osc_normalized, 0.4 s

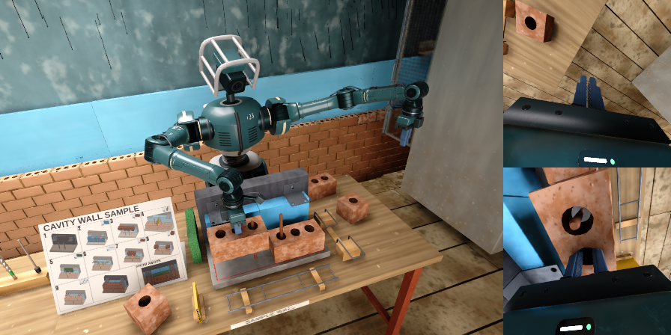R 559 -119 917, 0 0 -100, 100 0 0, 18. L 421 621 1044, -1 0 -100, -36 93 0, 5. Base. Camera 1222 -205 1555, -84 19 -51, 27 96 -7

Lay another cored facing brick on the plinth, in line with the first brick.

[0.001, 0.004, -0.033, 0.000, 0.000, 0.000, 0.41, 0.000, 0.000, 0.000, 0.000, 0.000, 0.000, 0.87, 0.000, 0.000, 0.000]
